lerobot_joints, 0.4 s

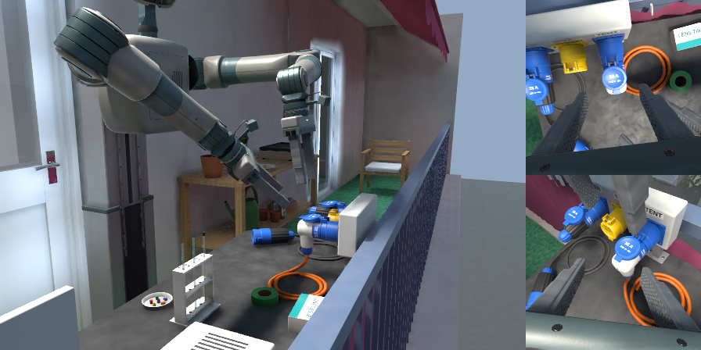R joints 94 46 -128 126 13 -30 -82, 574 -104 231, 47 57 -67, 56 -78 -27, 78. L joints 93 7 -102 89 83 -77 83, 632 -59 277, 17 1 -99, 0 -100 -1, 72. Torso joints 881. Camera 996 -1081 483, -43 88 -18, 90 44 0
{"right_j1.pos": 94.3, "right_j2.pos": 46.3, "right_j3.pos": -128.4, "right_j4.pos": 125.8, "right_j5.pos": 13.0, "right_j6.pos": -29.5, "right_j7.pos": -81.7, "right_grip.pos": 61, "left_j1.pos": 93.4, "left_j2.pos": 7.4, "left_j3.pos": -102.0, "left_j4.pos": 89.2, "left_j5.pos": 83.3, "left_j6.pos": -77.4, "left_j7.pos": 83.1, "left_grip.pos": 56, "t1.pos": 881.4}

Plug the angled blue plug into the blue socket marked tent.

{"done": true}
